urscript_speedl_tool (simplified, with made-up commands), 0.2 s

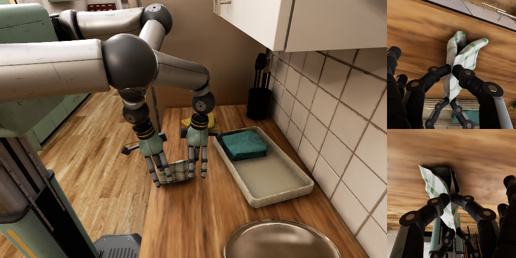R -29 516 579, -21 98 -5, 24 0 -97, 0, tips 0 -11 146, 23 80 144, 0 6 147, -23 80 144. L -137 514 551, 19 98 6, -23 -1 97, 0, tips 0 10 145, 23 -78 145, 0 -7 147, -23 -77 145. Base. Camera 1524, -2 55 84, 100 4 0

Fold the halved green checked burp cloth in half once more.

right: speedl(in_tool([0.006, 0.051, 0.035, 0.00, 0.00, 0.00]), a=5)
right: rq_move(255)
right: set_thumb([0.000, 0.000, 0.000])
right: set_index([0.000, 0.000, 0.000])
right: set_middle([0.000, 0.000, 0.000])
right: set_ring([0.000, 0.000, 0.000])
left: speedl(in_tool([0.006, -0.054, 0.029, 0.00, 0.00, 0.00]), a=5)
left: rq_move(255)
left: set_thumb([0.000, 0.000, 0.000])
left: set_index([0.000, 0.000, 0.000])
left: set_middle([0.000, 0.000, 0.000])
left: set_ring([0.000, 0.000, 0.000])
set_base([0.000, 0.000, 0.00])
